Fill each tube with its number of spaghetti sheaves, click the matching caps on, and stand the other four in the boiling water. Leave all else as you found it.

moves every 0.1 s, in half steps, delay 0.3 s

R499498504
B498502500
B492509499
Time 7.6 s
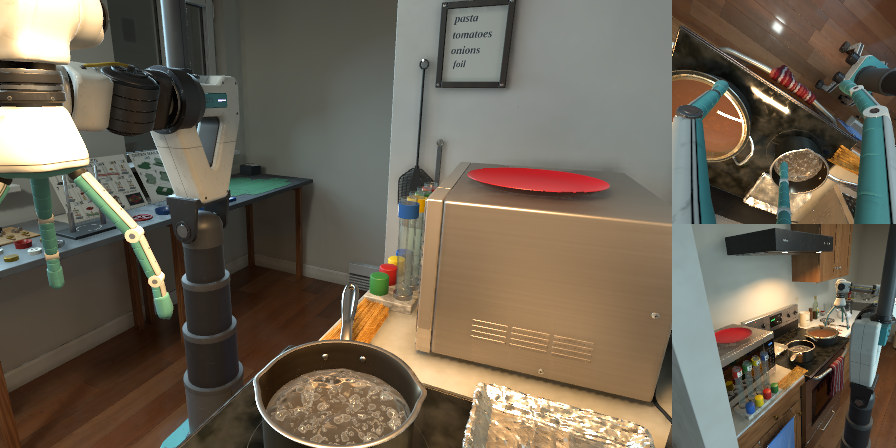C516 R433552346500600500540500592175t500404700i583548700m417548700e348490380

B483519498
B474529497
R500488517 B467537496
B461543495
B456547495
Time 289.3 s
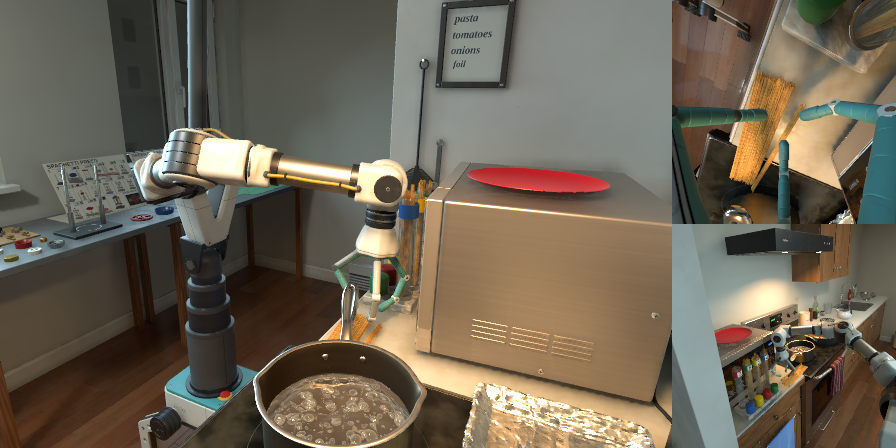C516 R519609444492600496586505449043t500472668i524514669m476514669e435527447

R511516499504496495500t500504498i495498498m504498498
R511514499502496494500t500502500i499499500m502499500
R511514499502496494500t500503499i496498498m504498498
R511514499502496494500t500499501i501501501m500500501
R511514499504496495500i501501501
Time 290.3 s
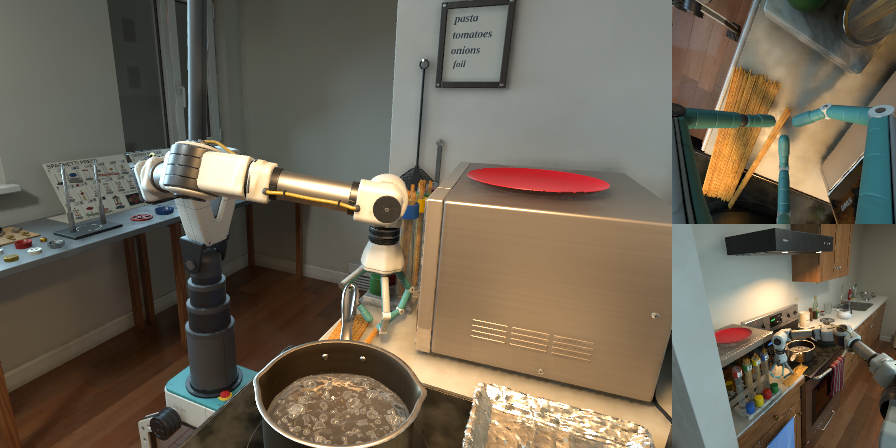C516 R524616443499600500589501454024t500481667i516510667m484509667e436532446

R499506504
R499502504
hold
hold
hold
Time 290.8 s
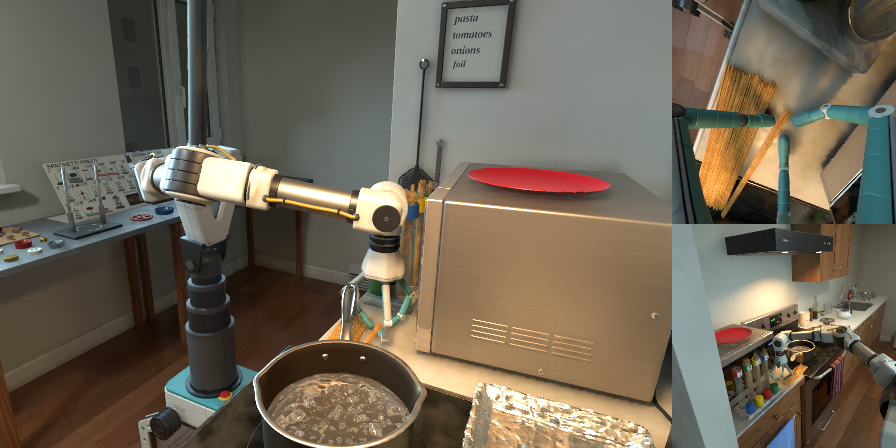C516 R525619443500600500589500455024t500481667i516510667m484509667e436534446

Rt500502500i498498500m502499500
Rt500504500i496497500m504498500
Rt500504500i496497500m504497500
Rt500504500i496498500m504497500
Rt500504500i496498500m504498500
Rt500499500i496498500m504498500
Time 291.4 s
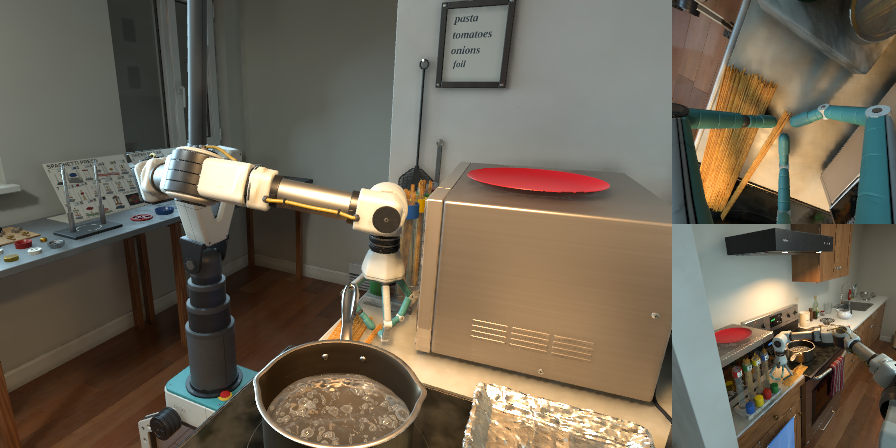C516 R525619443500600500589500455016t500485667i512507667m488507667e436534446

Rt500499500i496497500m499500500
Ri496497500
Rt500502499i499499499m502498499
Rt500505498i497498497m506496497
Rt500505497m506497497
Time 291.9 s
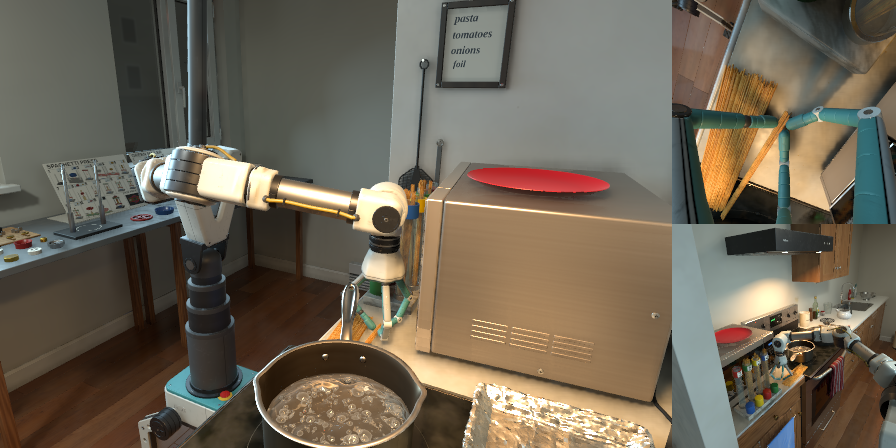C516 R525619443500600500589500455011t500485667i507505668m489506668e436534446

Rt500505498i497497498m504497498
Ri498497499m502497499
hold
Ri498497498m503497498
hold
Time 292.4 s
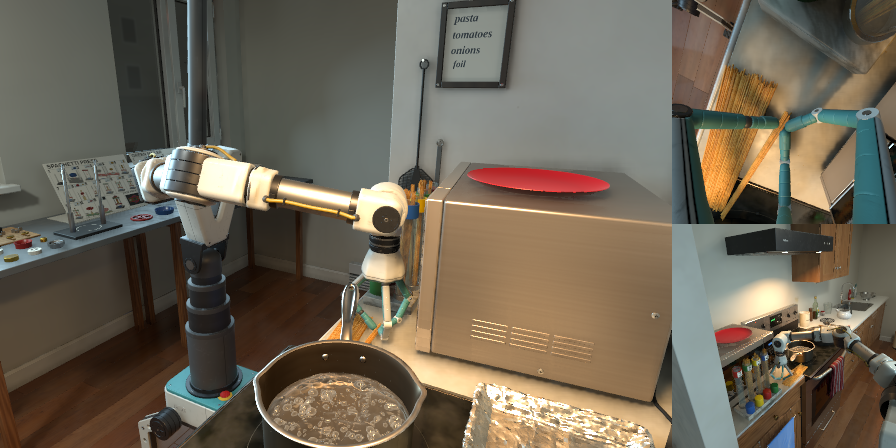C516 R525619443500600500589500455006t500486667i506505667m494505666e436534446

hold
Rt500507496i494495496m506495496
Rt500511493i489492492m511492492
Rt500513492i487491490m513491490
Rm512490491
Rt500509497i488491491m512491491
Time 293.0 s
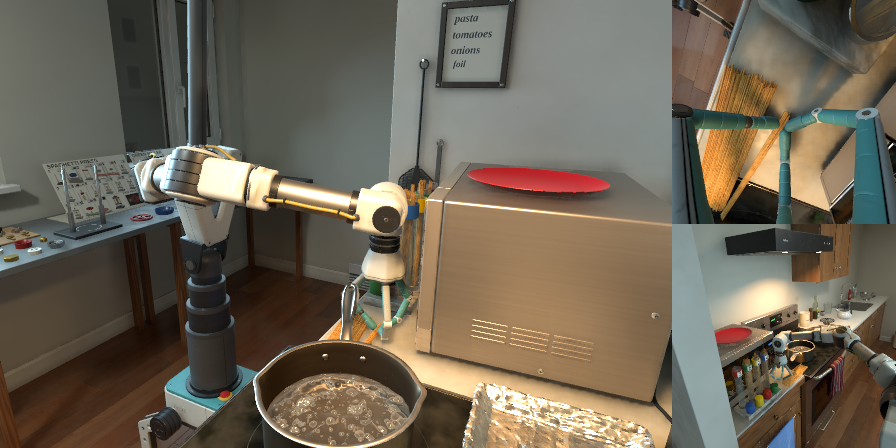C516 R525619443500600500589500455004t500488665i505505666m495505666e436534446

Rt500509497m512490491
hold
hold
hold
R499494502
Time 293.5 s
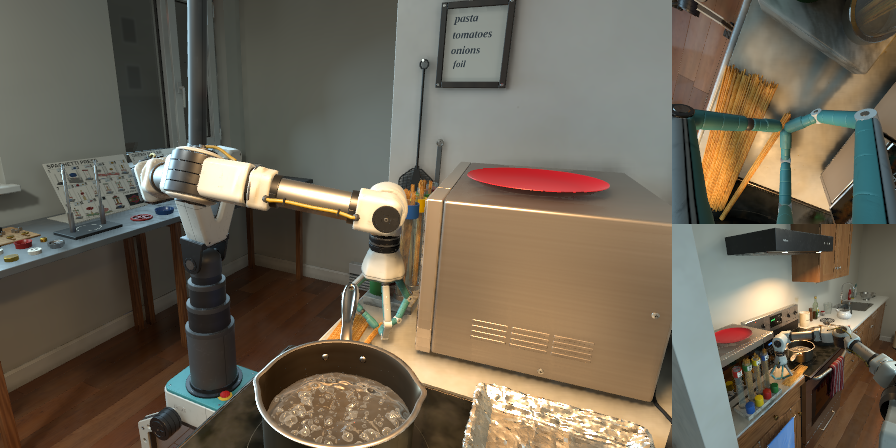C516 R525619443500600500589500455002t500491663i504505667m496505667e436534446

R499490502
R499484504e505492504
R503472516
R509464526
R509468526
hold
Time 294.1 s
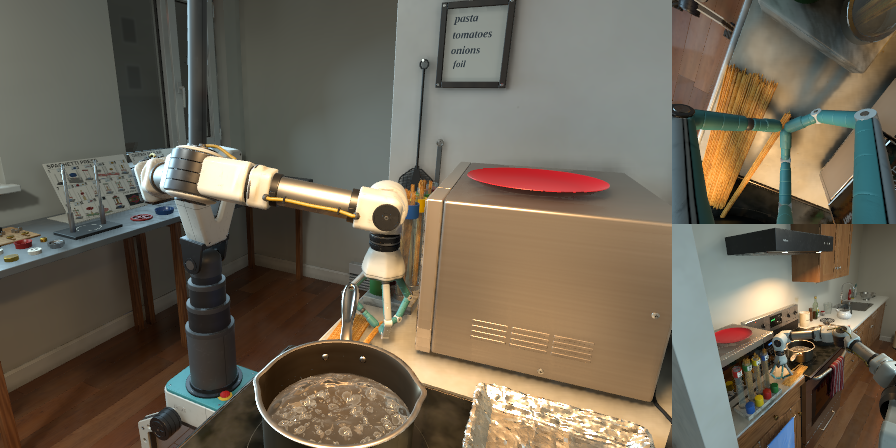C516 R525617444500600500589500454002t500491663i504505667m496505667e436532446

hold
hold
hold
R503488509
R509478518
R514464529
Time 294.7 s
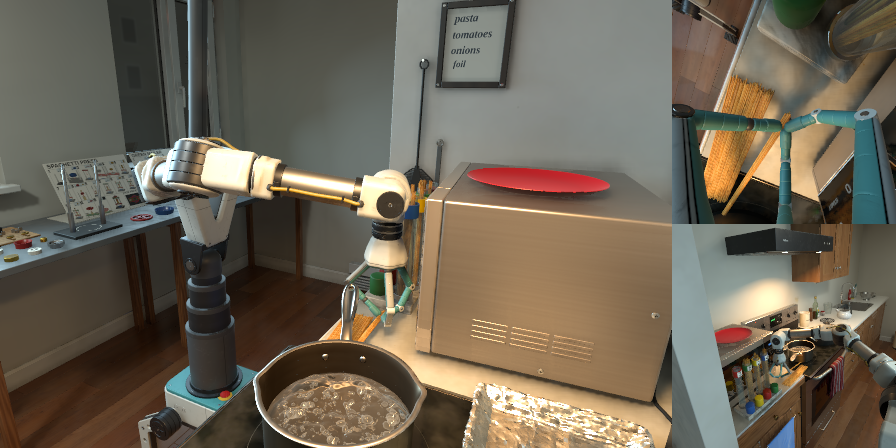C516 R526614446500600500589500455002t500491663i504505667m496505667e437530447

R516454536
R511448539499502497500
R504446533500504494500
R483444522503512484500
R463440510506520473500
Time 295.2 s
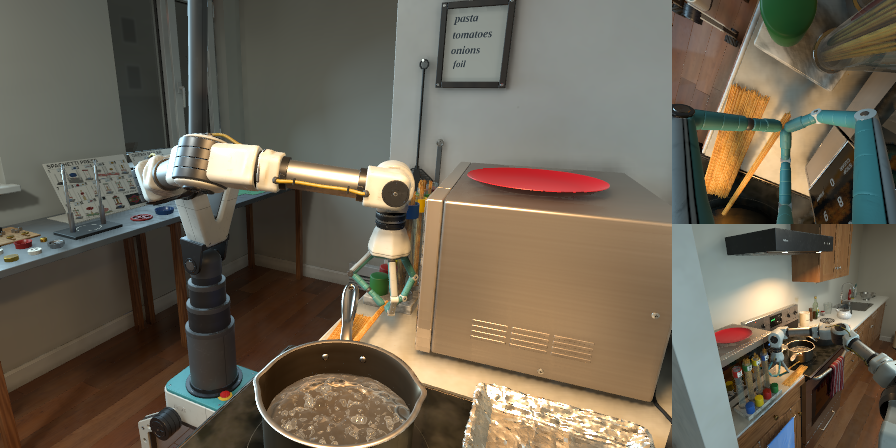C516 R529607451500600500589500454002t500491663i504505667m496505667e439527450

R448430505507528463500
R441422507510534455500e355476440
R450414518510538453500e356480451
R459410531511538451500
R471410545511538451500
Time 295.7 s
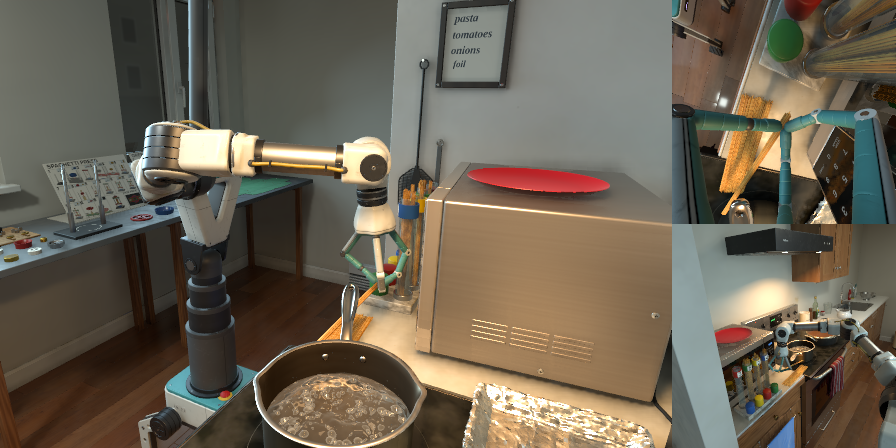C516 R524595454519598502580485442002t500491663i504505667m496505667e421522441

R481412553512538449500
R490414560512540449500
R497416564512540449500
R503418566511540451500
R508420569511538451500e465474506
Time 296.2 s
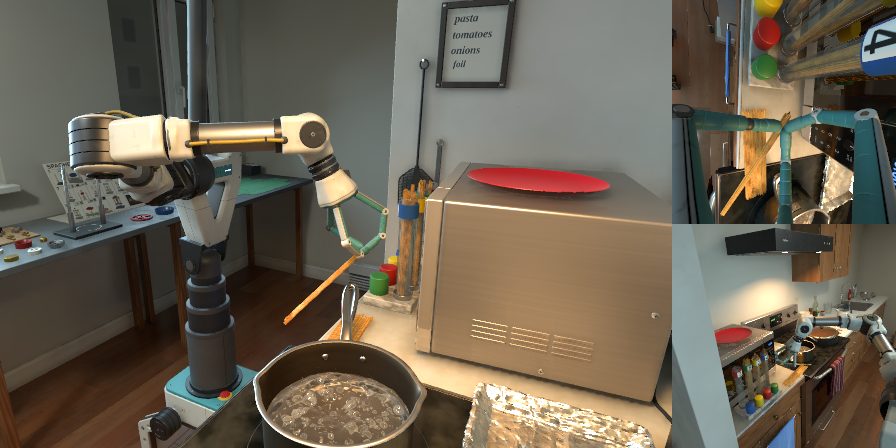C516 R520576461553585499552467422002t500491663i504505667m496505667e397519435

R510422568512538449500e484464516
R513424571512540449500
R516426570512540449500
R520426571512540449500
R524426570510540449500
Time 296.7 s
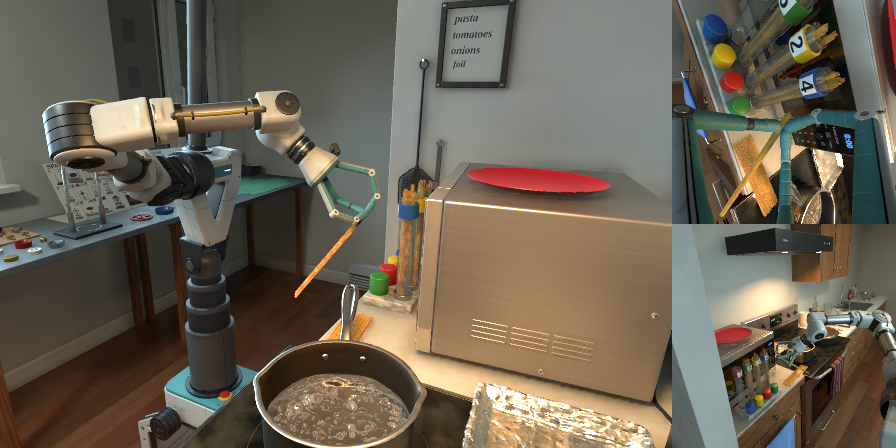C516 R523559473577562486515461409002t500491663i504505667m496505667e391513438

R525426573510540449500
R530426572510540449500
R530426572512540447500e612440577
R532426571512540447500e621444590
R534424571510540447500e625448604
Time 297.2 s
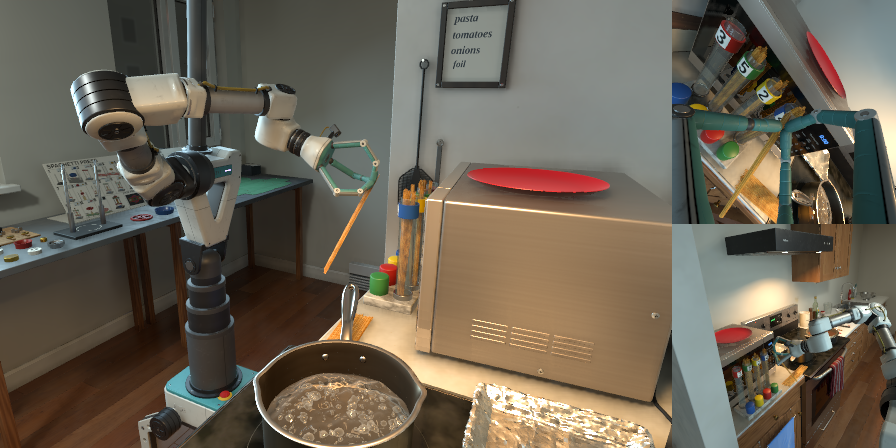C516 R529543485588534467477469408002t500491663i504505667m496505667e405500447

R538422575509538450500
R542418574508536454500
R548406576507528464500
R552396575504520474500
R559382573
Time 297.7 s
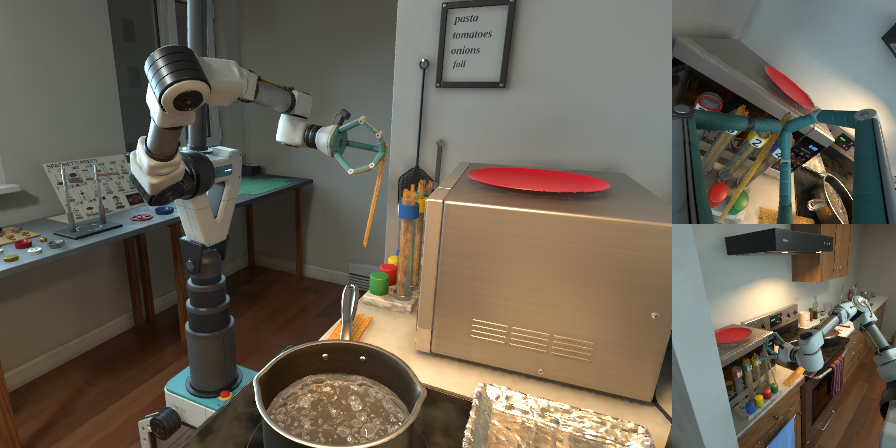C516 R536526498583507445446490417002t500491663i504505667m496505667e430490468

R565378568500504492500
R569380553
R570390537
R564412518
R553434506
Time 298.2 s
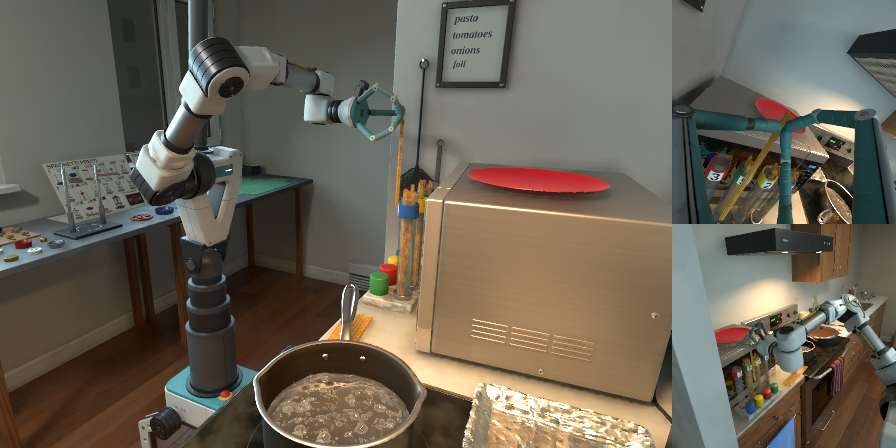C516 R548503511578500437437499422002t500491663i504505667m496505667e440484486

R534462500
hold
hold
hold
hold
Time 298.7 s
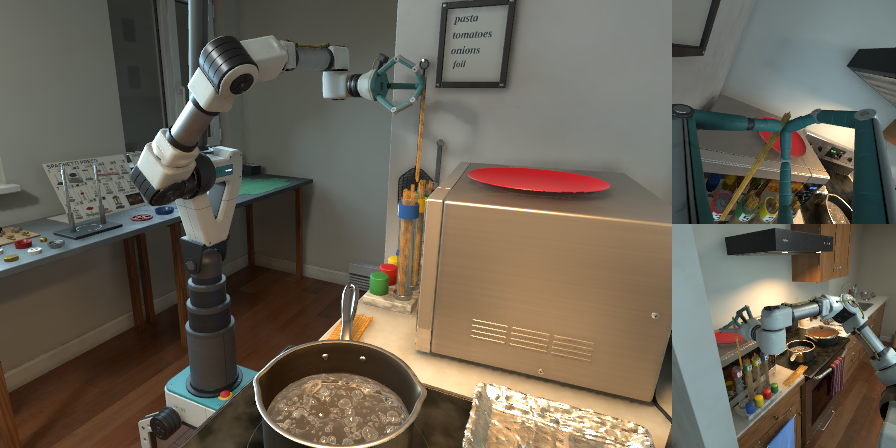C516 R558490513578499438438499422002t500491663i504505667m496505667e443484491

R509498499500500500500
R517498493503500499500
R527500487
R532500485
R531502487
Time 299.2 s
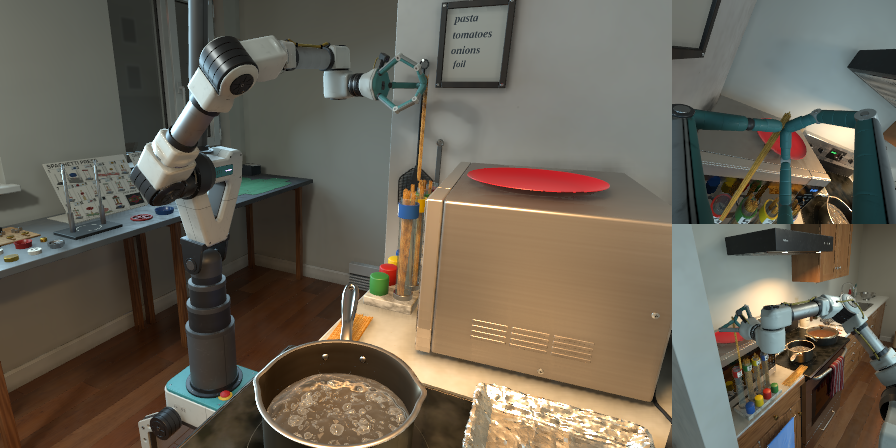C516 R559490512578499438438499422002t500491663i504505667m496505667e443484491

R528504490500500500500
R518516495
R508526500
R499542504
R496556505
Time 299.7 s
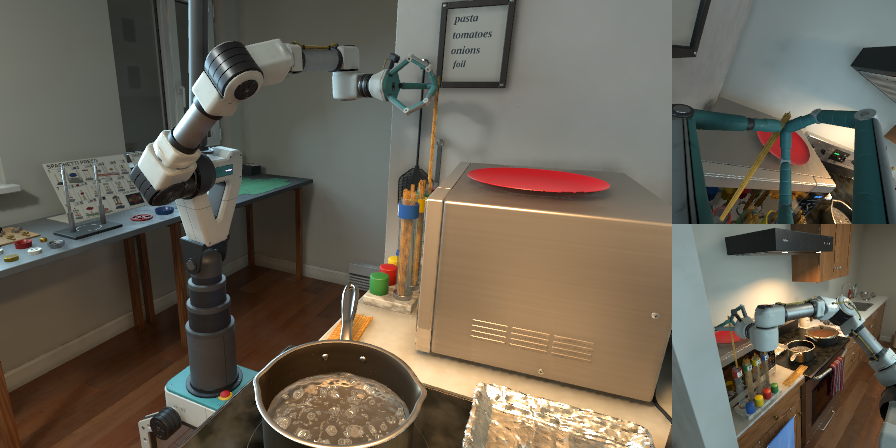C516 R565491509578500438438500422002t500491663i504505667m496505667e446487491

R496580505e516520495
R499600504
R499618504
R499626504
R499632504
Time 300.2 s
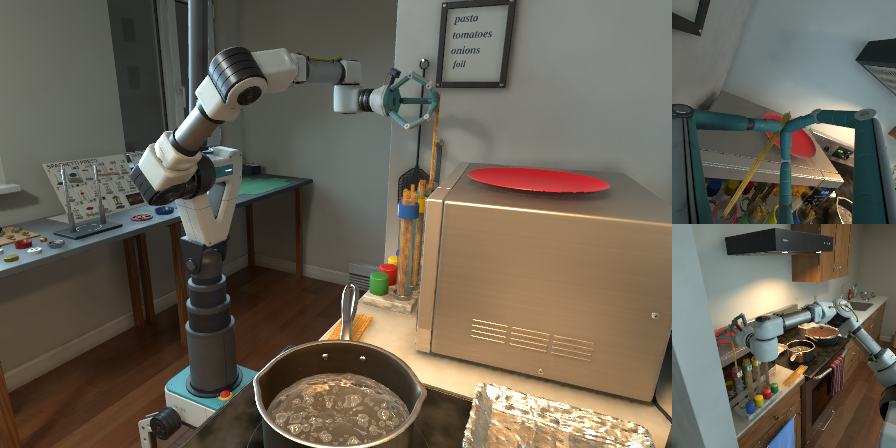C516 R566504509578500438438500422002t500491663i504505667m496505667e448490490

R497630503
R497616503e537542507
R497598503501502498500e528522523
R498568506497502495500e520504536
R498542506497502491500e515498534
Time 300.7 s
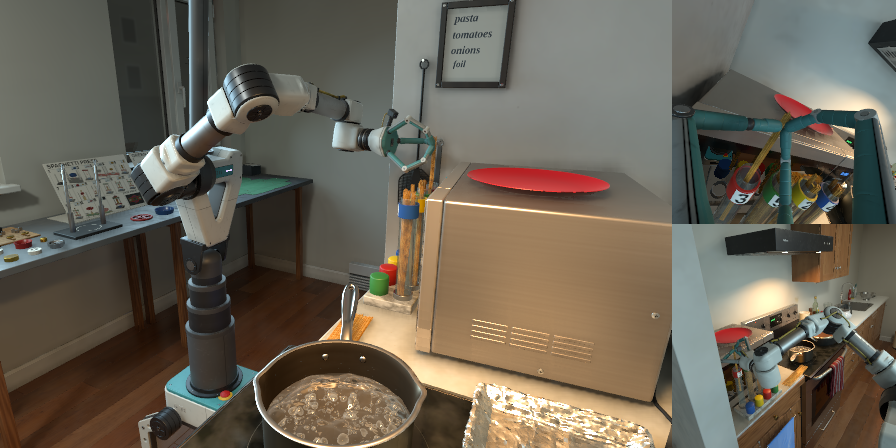C516 R565531509578500438438500422002t500491663i504505667m496505667e456499489

R499520504496500492500e509498524
R497508501497500495500
hold
hold
hold
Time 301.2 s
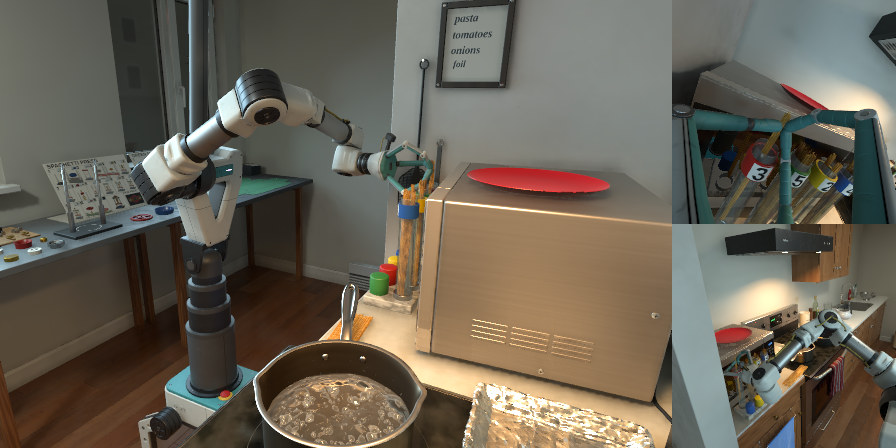C516 R565540509578495437437502422002t500491663i504505667m496505667e459499495

R499496504t500509497m512490491
R496494507t500502508i495495503m505495503
R488490513t500483527i509503518m491502518
R474488521t500472531i526512526m474512526e490478518
R457488531499496504500t500471523i533517524m468517524e478460524
R441488536497492510500t500484509i522512512e466450516
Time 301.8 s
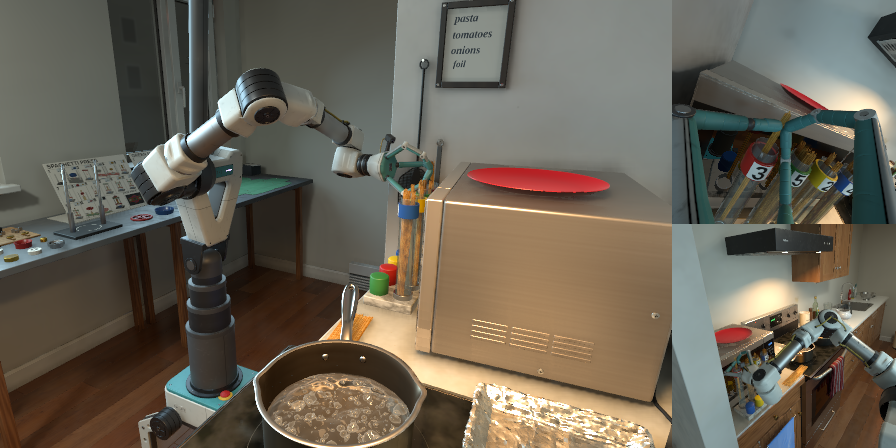C516 R565540509578495437437502422004t500489670i505505673m495505672e458498496

R422496528493486521500
R410506512492478531500i501501500
R403520489491470543500
R400528473489464549500e388470377
R401534463488462553500e377486365
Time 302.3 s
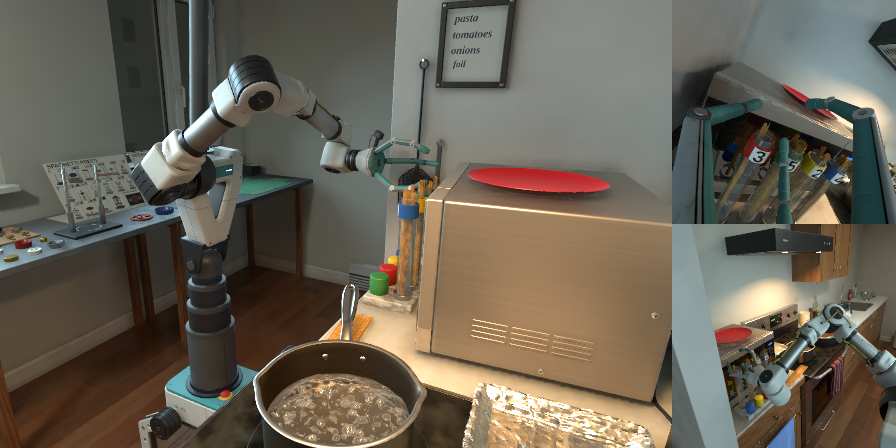C516 R555539515581499442442496419074t500457700i538521699m462522700e450489496

R404538458488462553500e368498367
R409542455487462555500
R412544452487462555500
R417546449487462555500
R422546446488460553500e364556393
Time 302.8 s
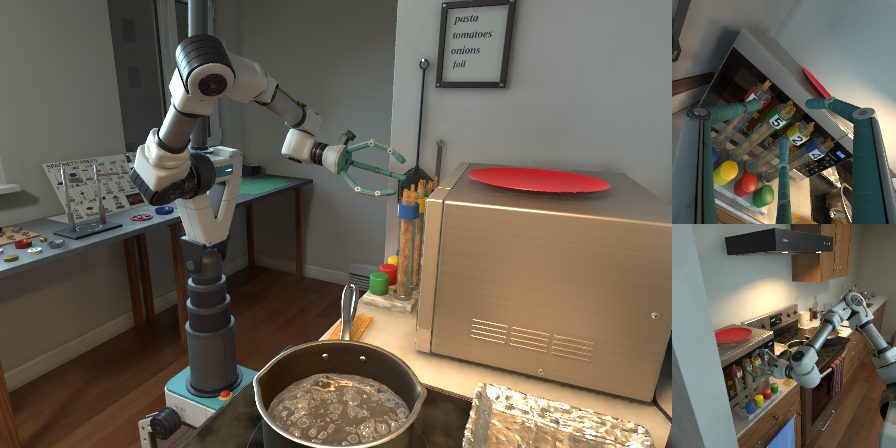C516 R536547509589524462469473409074t500456700i538522699m462522700e425485470

R431548441490460553500e381588390
R438550437490460553500e399600399
R449554430487460555500e421598417
R458556426487460555500e441582440
R469556423487460555500
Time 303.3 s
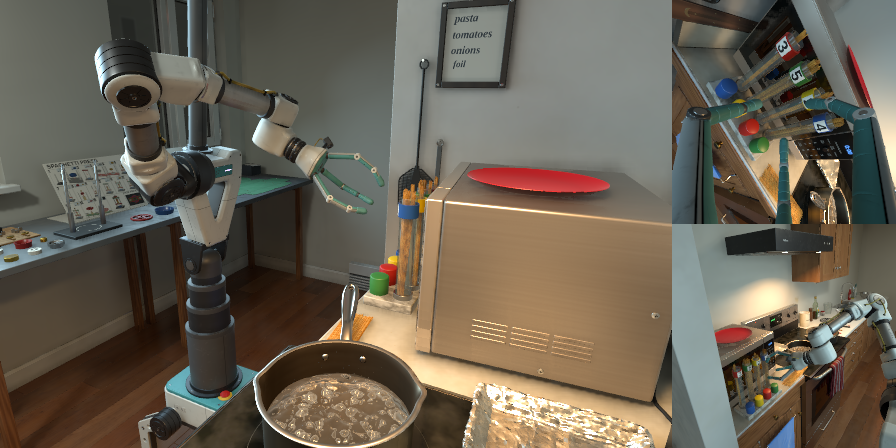C516 R519559499582554482506460409074t500456700i538522699m462522700e400496448

R479558420488460553500
R492560418488458553500
R501562416486458552500
R512564416485460554500
R520564416485460554500e583512509
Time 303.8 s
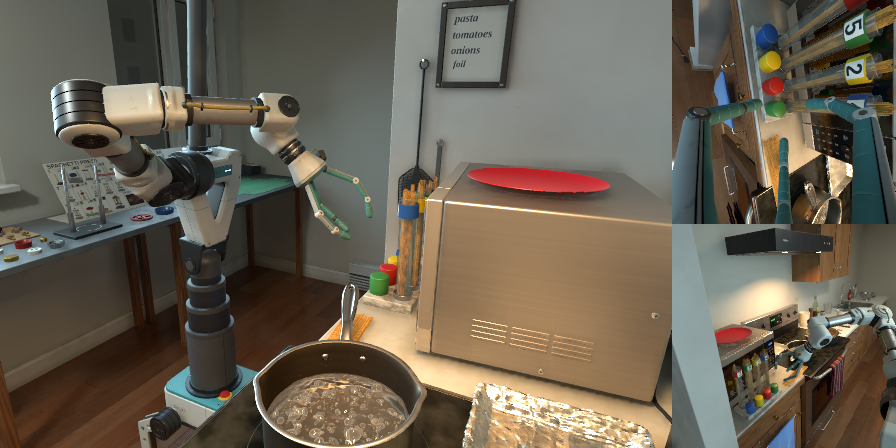C516 R511573483559581496545462419074t500456700i538522699m462522700e394510439

R528564418486462552500
R532564424486462550500
R531560434488464546500
R530554444489468541500e604536524
R524544457490474532500e588538521
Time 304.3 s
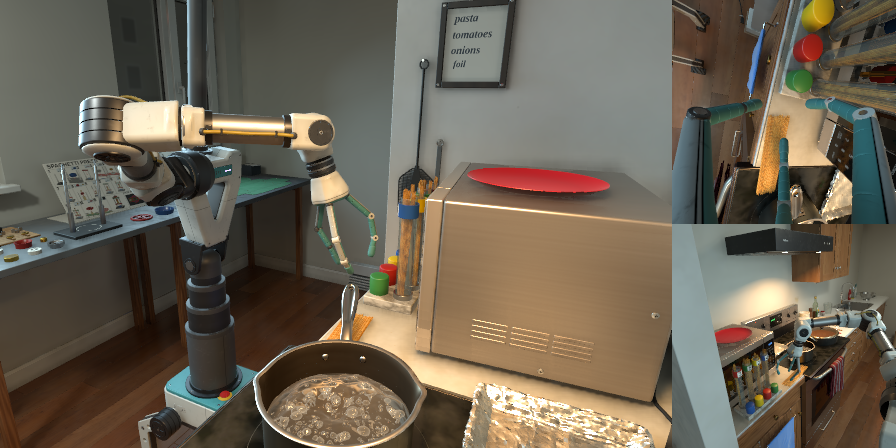C516 R512587466526597500577479440074t500456700i538522699m462522700e410513441

R518538468492480527500
R513534479493484521500
R511530485495488517500
R509526490495490515500
R506520494495492511500
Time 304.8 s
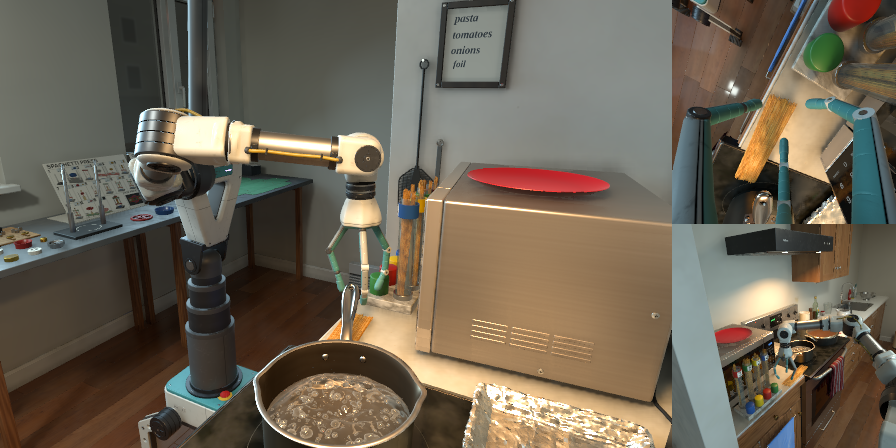C516 R516598455500600496590498457074t500456700i538522699m462522700e428519446

R503510497496494507500
hold
hold
hold
R499498504
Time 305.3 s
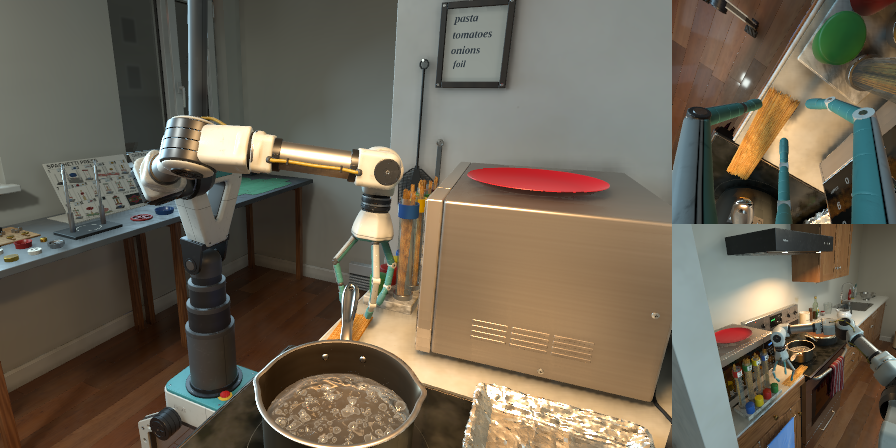C516 R517603452491599493593505463074t500456700i538522699m462522700e434521449

hold
R496502505
R490510505
R486518506500502500500
R482522505
R484522505502502501500
R490522505
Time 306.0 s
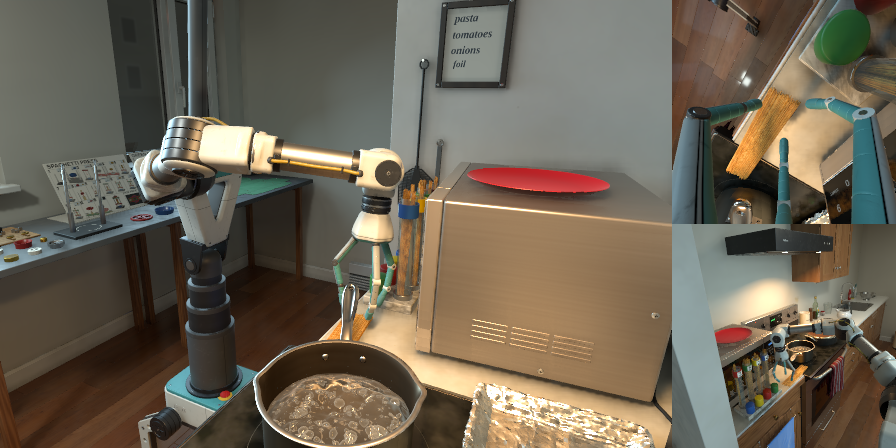C516 R516604453491599492593505464074t500456700i538522699m462522700e434521448

R494518500
R495510494
R493504487
R493498483
R498498480e498516493
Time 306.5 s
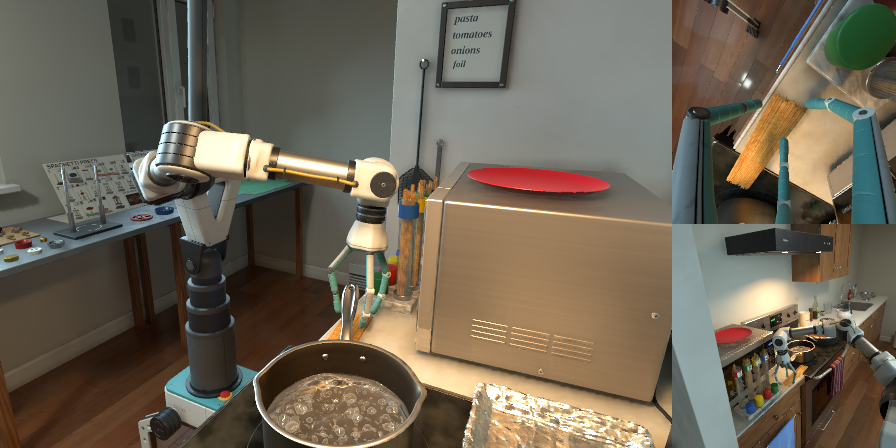C516 R514609453491599493593506463074t500456700i538522699m462522700e432523447

R503498478e502520494
R509498478e508524496
R509496478e509520499
R511496478m500500499
R510496480
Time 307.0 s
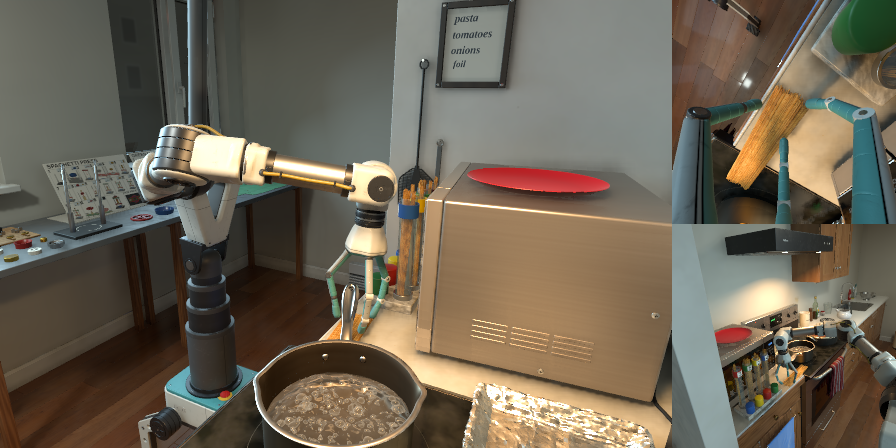C516 R514610449491599494593506463074t500456700i538522699m462522700e432526446

R509494486
R505490497
R503486505
R499480510
R497480510
